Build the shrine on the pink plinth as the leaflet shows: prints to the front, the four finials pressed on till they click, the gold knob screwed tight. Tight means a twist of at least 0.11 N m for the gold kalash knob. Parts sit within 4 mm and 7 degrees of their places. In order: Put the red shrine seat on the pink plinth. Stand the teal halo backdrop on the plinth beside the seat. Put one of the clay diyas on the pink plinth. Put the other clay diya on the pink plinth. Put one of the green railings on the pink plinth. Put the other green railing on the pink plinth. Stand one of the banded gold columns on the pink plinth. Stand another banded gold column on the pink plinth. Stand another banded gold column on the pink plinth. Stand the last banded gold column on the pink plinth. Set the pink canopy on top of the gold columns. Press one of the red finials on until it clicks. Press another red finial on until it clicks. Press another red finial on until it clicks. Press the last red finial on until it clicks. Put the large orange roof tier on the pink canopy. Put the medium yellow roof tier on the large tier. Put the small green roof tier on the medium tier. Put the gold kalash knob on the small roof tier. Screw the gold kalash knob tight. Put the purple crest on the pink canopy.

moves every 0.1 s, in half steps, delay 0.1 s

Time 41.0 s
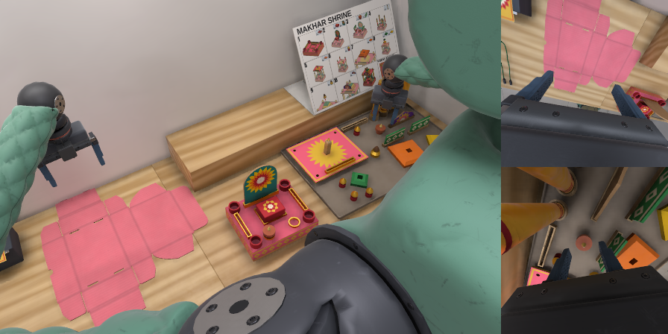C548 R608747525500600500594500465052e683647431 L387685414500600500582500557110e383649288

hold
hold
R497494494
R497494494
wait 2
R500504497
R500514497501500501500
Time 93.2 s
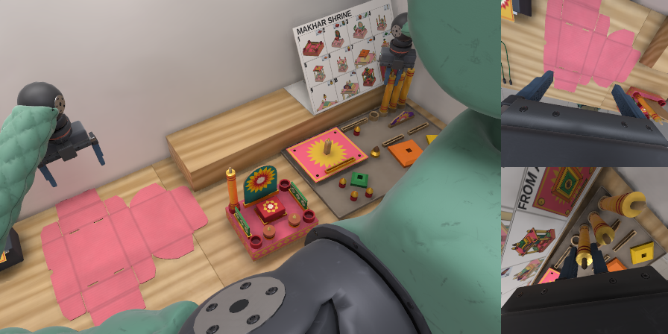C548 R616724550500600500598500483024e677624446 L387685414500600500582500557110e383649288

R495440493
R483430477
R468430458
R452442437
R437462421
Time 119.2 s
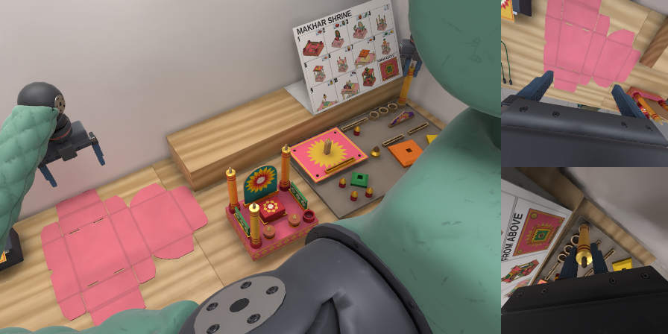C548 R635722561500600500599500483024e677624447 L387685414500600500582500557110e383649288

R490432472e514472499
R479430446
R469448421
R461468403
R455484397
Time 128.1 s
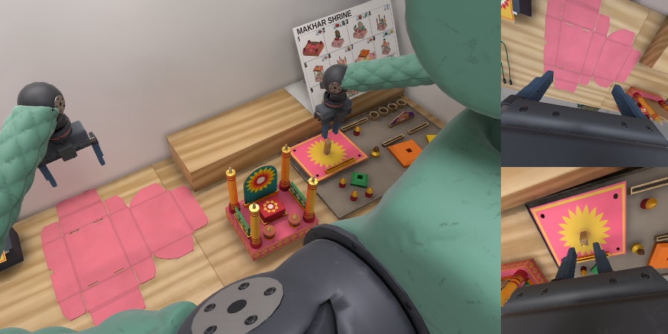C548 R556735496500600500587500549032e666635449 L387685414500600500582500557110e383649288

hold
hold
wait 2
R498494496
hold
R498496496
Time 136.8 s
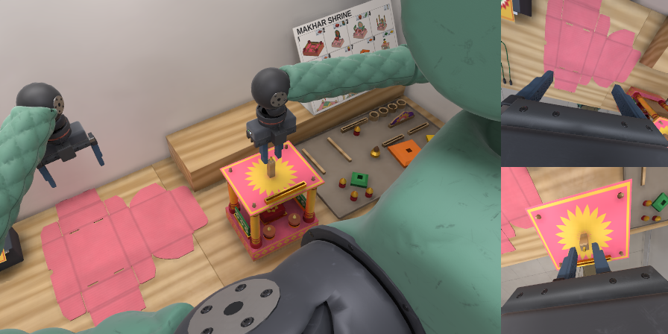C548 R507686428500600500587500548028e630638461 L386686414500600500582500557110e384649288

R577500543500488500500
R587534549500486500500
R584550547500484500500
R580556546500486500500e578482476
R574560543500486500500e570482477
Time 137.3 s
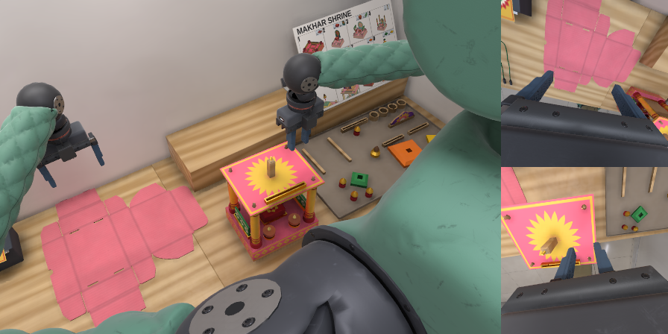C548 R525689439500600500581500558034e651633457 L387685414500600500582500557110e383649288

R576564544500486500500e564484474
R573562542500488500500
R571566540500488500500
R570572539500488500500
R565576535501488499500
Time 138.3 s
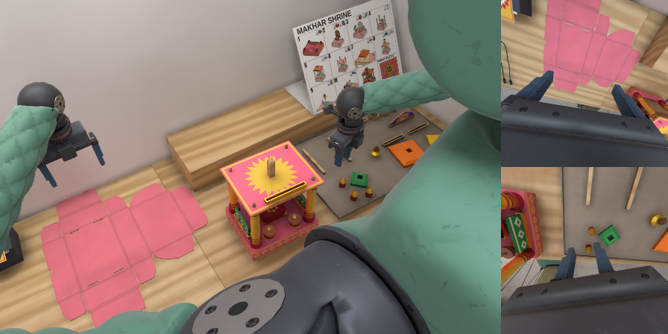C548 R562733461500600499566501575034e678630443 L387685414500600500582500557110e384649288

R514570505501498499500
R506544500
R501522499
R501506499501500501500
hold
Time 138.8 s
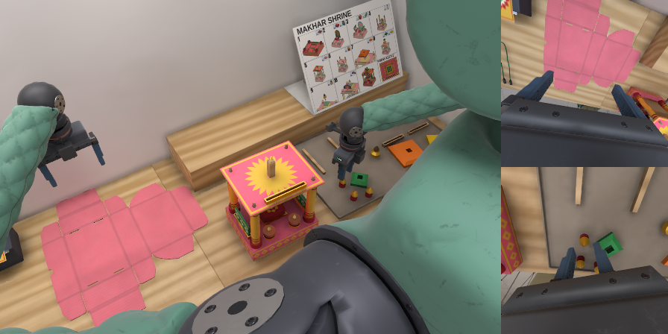C548 R565747462500600500565500576034e676634443 L387685414500600500582500557110e383649288

R500496497
hold
hold
hold
R497496497
hold
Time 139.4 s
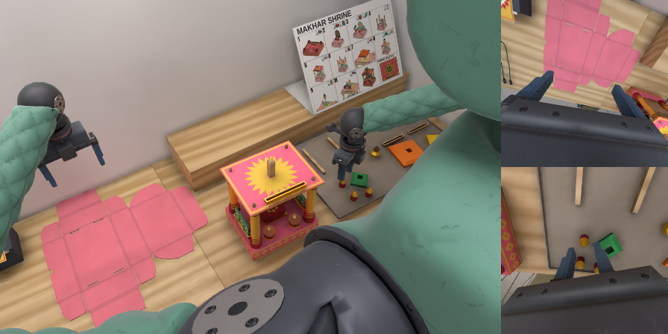C548 R565747462500600500565500576034e676634443 L387685414500600500582500557110e384649288

R498496496
hold
hold
R501504499
R501514499
R500530497
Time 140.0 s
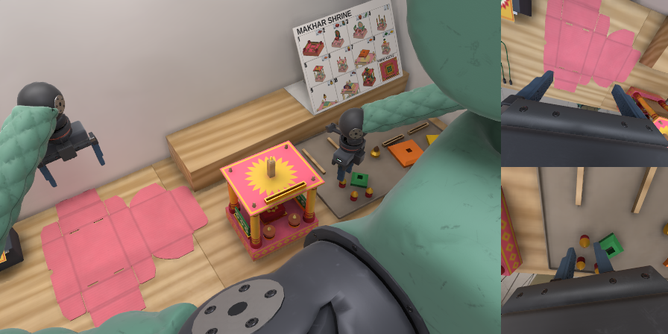C548 R565749462500600500565500576034e676635443 L387685414500600500582500557110e384649288

R500538497
R499536499501500499500
R499530499
R500520497
R501512496
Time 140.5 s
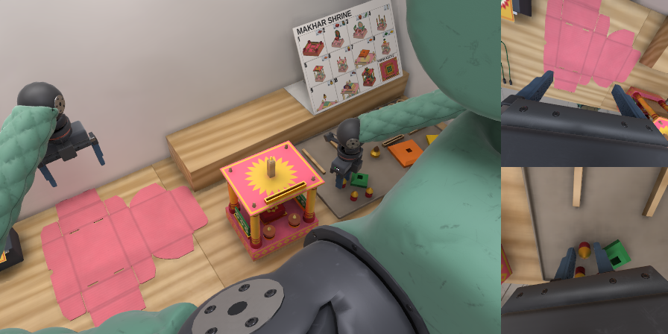C548 R565758463500600500565500576034e673640443 L387686414500600500582500557110e384649288

hold
hold
R499496499500500500466
hold
hold
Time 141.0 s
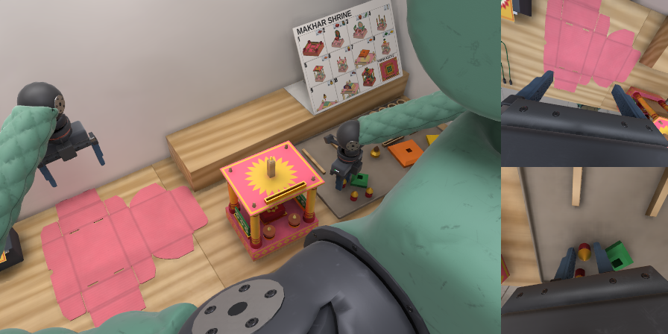C548 R564759462500600500565500576030e672640443 L387685414500600500582500557110e384649288

hold
hold
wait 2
R500492497
R500486497
R500476497
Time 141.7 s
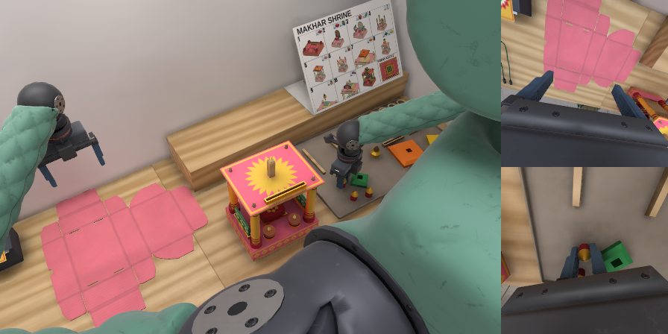C548 R564758462500600500565500576021e673640443 L387685414500600500582500557110e384649288

R500462497
R497436497
R493410496
R487396494e505464513
R480394490e501466514
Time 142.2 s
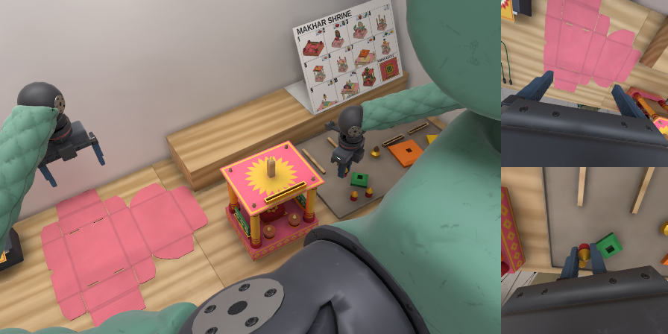C548 R563740462500600500565500576021e677632444 L387685414500600500582500557110e383649288

R470394486e491476516
R459398482e480486519
R450406481e469496523
R439412477e456502528
R431422472
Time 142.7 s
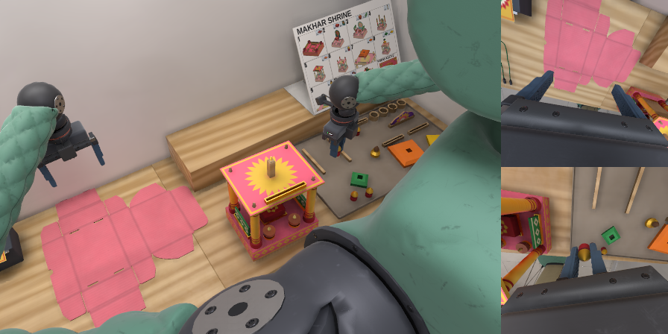C548 R551714458500600500565500576021e673627448 L387685414500600500582500557110e384649288

R421428468
R412436466
R409446466
R406456464e400526536
R403460461e393524535
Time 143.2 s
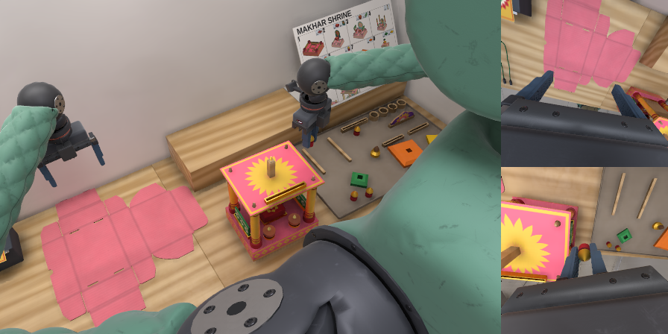C548 R527698449500600500565500576021e653632457 L387686414500600500582500557110e384649288

R405466462
R402468462
R400470461
R403472464
R403478464e384516511
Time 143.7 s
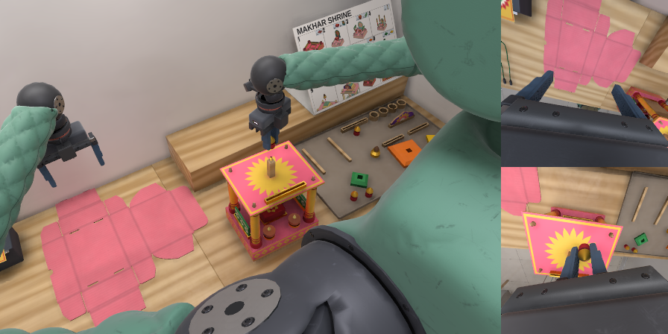C548 R503691441501600500565500576021e630637462 L386686414500600500582500557110e383649288

R405486462e384514506
R412502466e395518499
R426516471
R457524482
R484524491
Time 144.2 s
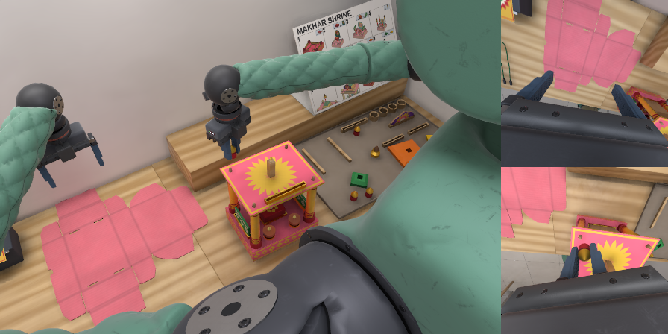C548 R478692432501600500565499576021e601643463 L386686414500600500582500557110e383649288

R500514497
hold
hold
hold
hold
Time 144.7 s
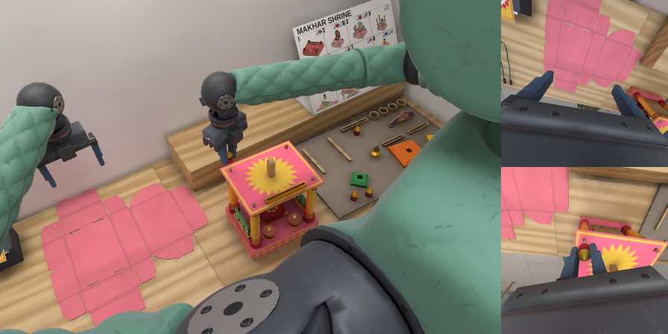C548 R478694432500600500565500576021e600644462 L386685414500600500582500557110e383649288

hold
R506498500
hold
hold
hold
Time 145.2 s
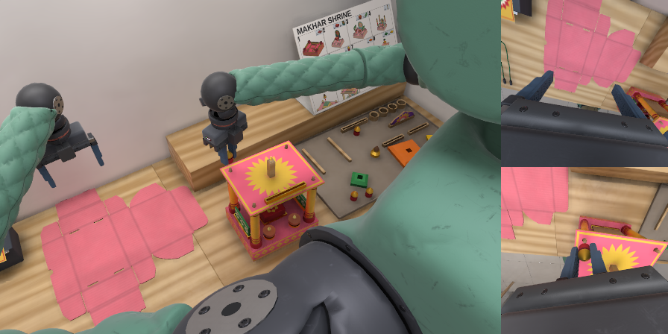C548 R478694432500600500565500576021e601644462 L386686414500600500582500557110e383649288

hold
R503498500
R503504500
R503514500
R504522498
R504528498
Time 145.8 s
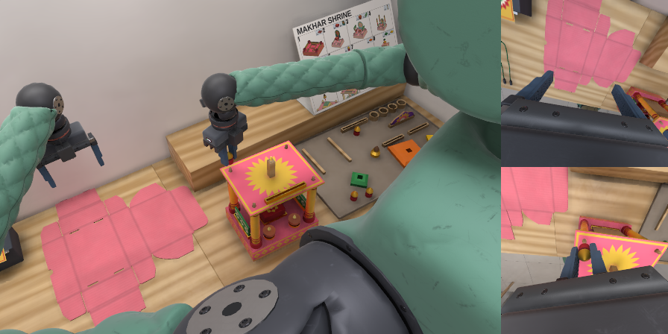C548 R478696432501600500565500576021e601645462 L386686414500600500582500557110e383649288

R503528500
R503526500
R503522500
R503520500
R503512500
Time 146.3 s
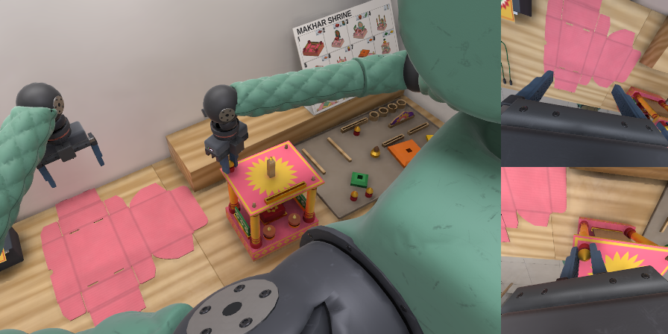C548 R478704432501600500565500576021e601648460 L386686414500600500582500557110e383649288

R504510498
R504504498
R503494500
R503490500
hold
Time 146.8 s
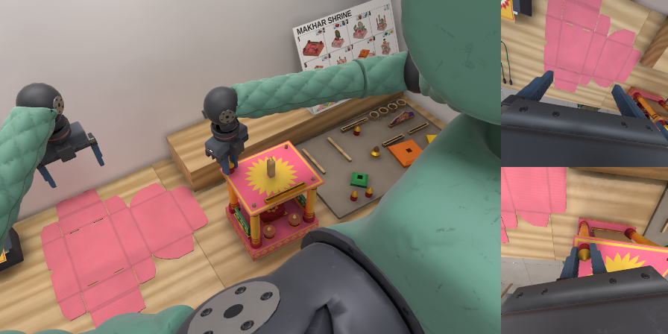C548 R478704432501600500565500576021e601648460 L386686414500600500582500557110e384649288

hold
hold
hold
hold
hold
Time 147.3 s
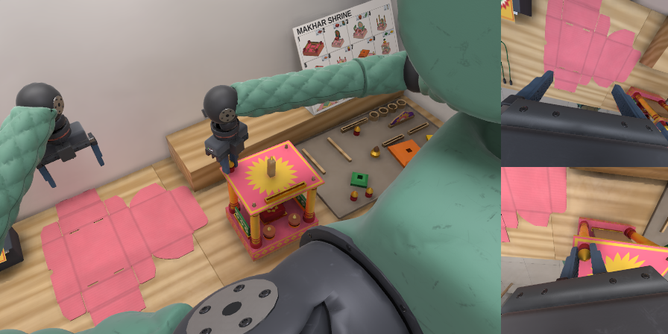C548 R478703432500600500565500576021e602648460 L386685414500600500582500557110e383649288

R503502500
R503506500
hold
R503500497500500500514
hold
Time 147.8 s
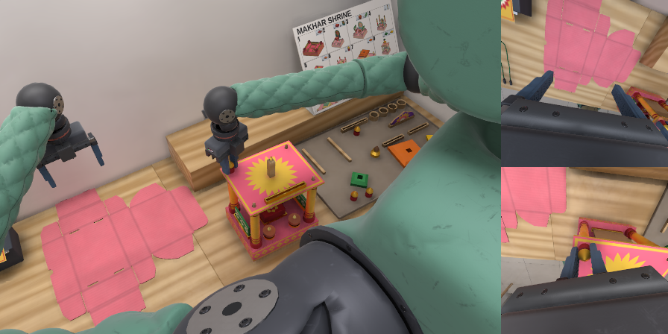C548 R478704432500600500565500576021e601648460 L386686414500600500582500557110e383649288

R503500500
hold
R503496500
R504486498
R504474498e492486506
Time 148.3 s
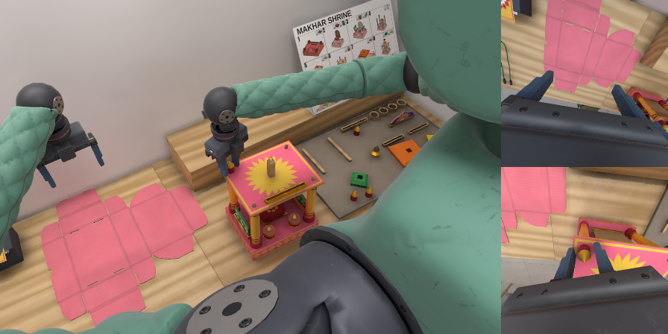C548 R478704432501600500565500576035e601648460 L386686414500600500582500557110e383649288

R503454500
R503438500
R516424501
R531416504500500500504
R561428510
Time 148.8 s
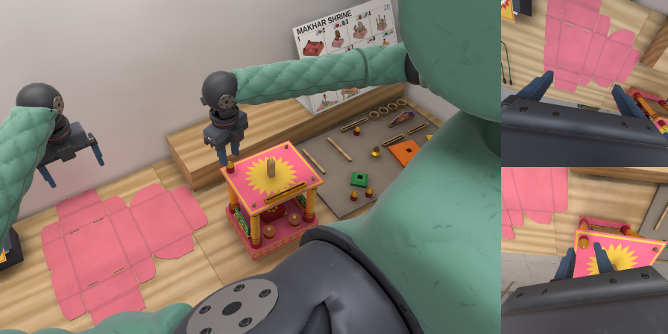C548 R480689432500600500565500576035e604641463 L386686414500600500582500557110e383649288

R587454514e577470510
R603478518e596476504
R607498519e602484495
R604512519e600488488
R603522518e602488482
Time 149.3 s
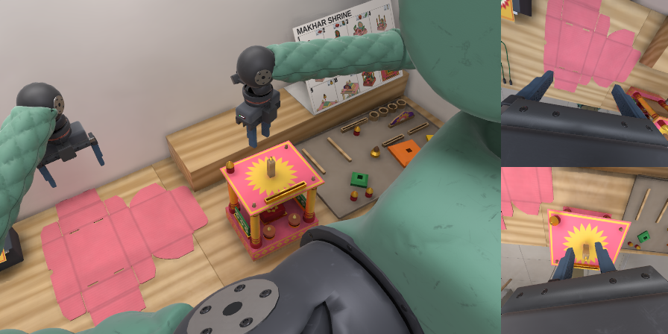C548 R504682437500600500565500576039e630634463 L387685414500600500582500557110e383649288

R601528516500500500500e602488477
R601532516e602484474
R599536516
R598538516
R594542515
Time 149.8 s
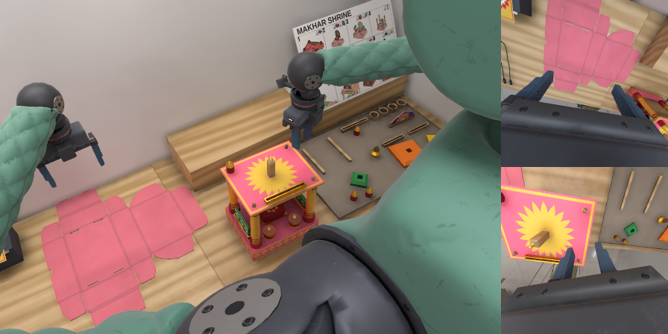C548 R529690441500600500565500576039e654630457 L386686414500600500582500557110e383649288

R590548514
R584554514
R584562514
R577568510
R571576511
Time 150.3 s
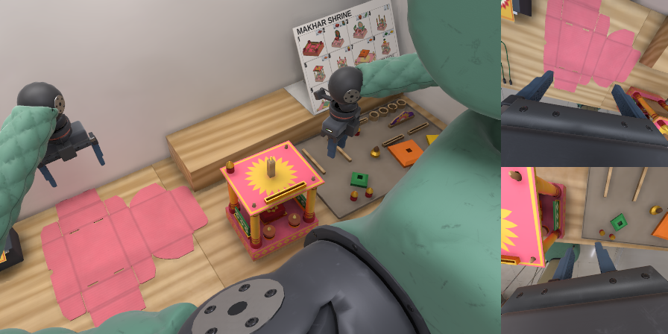C548 R555706446500600500565500576039e680624444 L387685414500600500582500557110e384649288

R560580508e525500482
R553588507e514506488
R541592505
R530594503
R518588501
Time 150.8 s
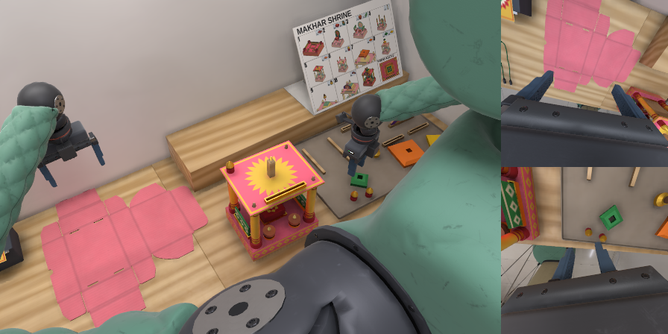C548 R569728449500600500565500576039e685624440 L387685414500600500582500557110e384649288

R514580499
R507558498
R503532497
R501514496
R500500497
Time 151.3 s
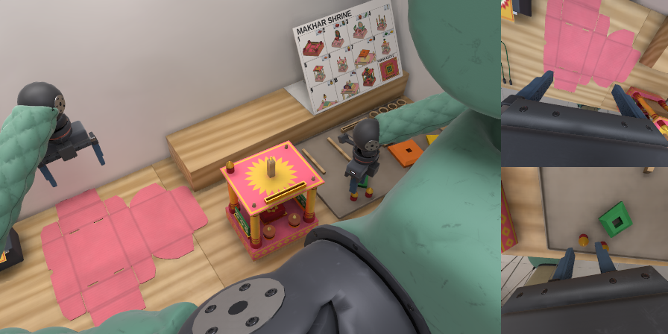C548 R572747449500600500565500576039e683632439 L387685414500600500582500557110e384649288

hold
hold
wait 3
R497496497
hold
hold
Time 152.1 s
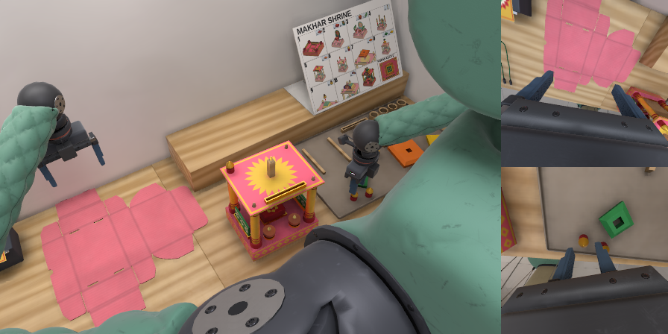C548 R572747449500600500565500576039e683632439 L387685414500600500582500557110e384649288

hold
R498506496
R498516496499500501500
R498528496
R500538497
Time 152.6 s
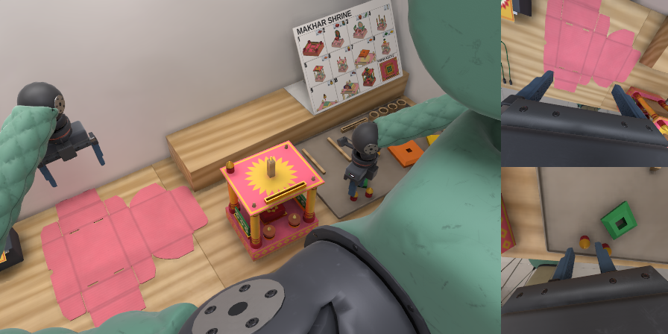C548 R572751449499600499565501576039e682634439 L387685414500600500582500557110e384649288

R500538497e478524507
R501530499e479518508
R500520497
R500510497
R500504497
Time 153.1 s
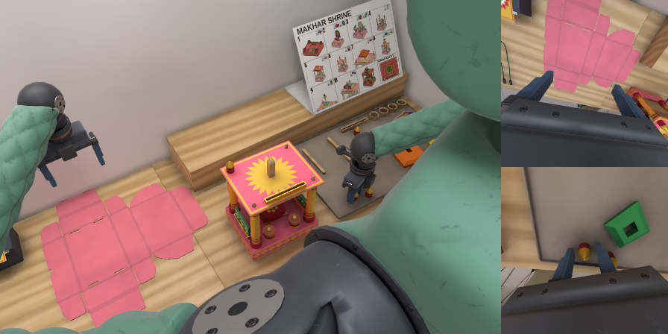C548 R572759449499600499565501576039e679637439 L387685414500600500582500557110e384649288

hold
hold
R500496497501500499461
hold
hold
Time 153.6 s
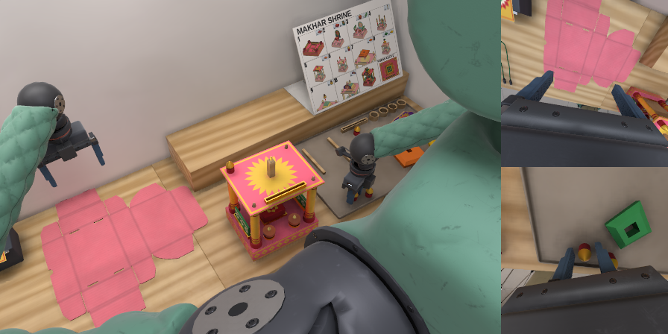C548 R572759449500600500565500576022e679638439 L387685414500600500582500557110e384649288

hold
hold
R500494497
R500486497
R500466497
R497442497
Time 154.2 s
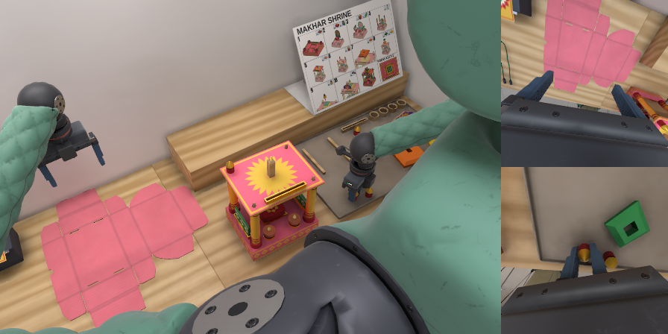C548 R572756449500600500565500576021e680636439 L387685414500600500582500557110e384649288

R494420495
R491402492
R487396488
R482396487
R475398483500498500500e495472514
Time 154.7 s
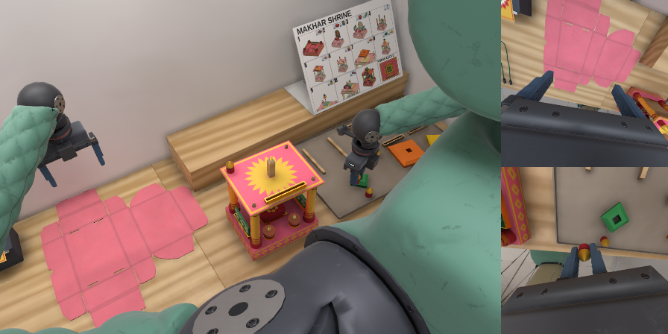C548 R569731447500600500565500576021e685626440 L387685414500600500582500557110e384649288

R468402479
R458404472500496500500
R450410466
R440418462499496499500
R433428458499496499500
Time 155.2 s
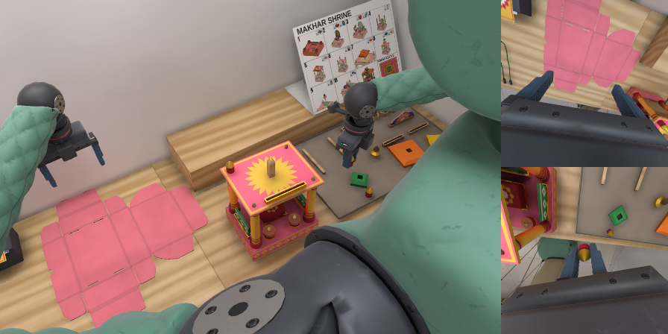C548 R557707440500600500562500578021e680624444 L387685414500600500582500557110e384649288

R424440450500494500500
R420452449500494500500e410534543
R417466446500494500500
R412474445500494500500
R412480442500494500500
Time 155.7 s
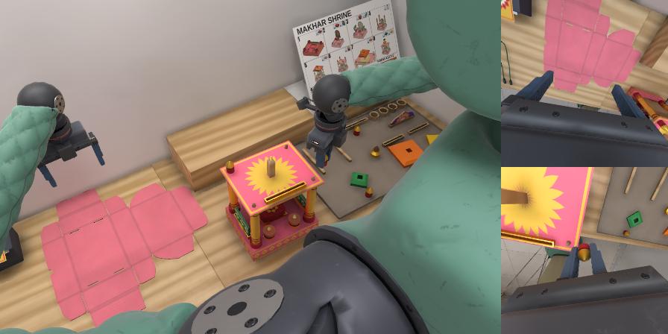C548 R535695427500600500558500581021e658634454 L386686414500600500582500557110e384649288

R411482441
R414486443500496500500e381538524
R411486441499494501500
R411486443499494501500
R412488445500494500500
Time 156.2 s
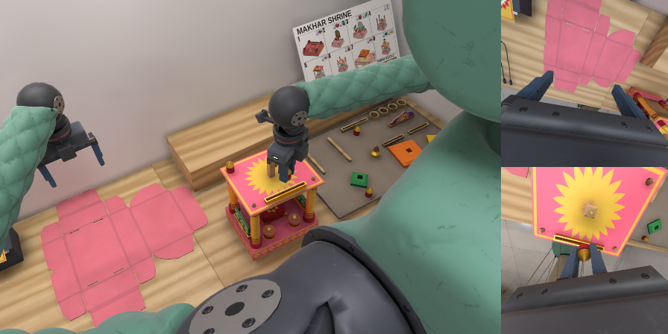C548 R510692411500600499554501584021e626644460 L386686414500600500582500557110e383649288

R418494447501494501500
R433504455501494501500
R457512470
R481514485e473508497
R497510494
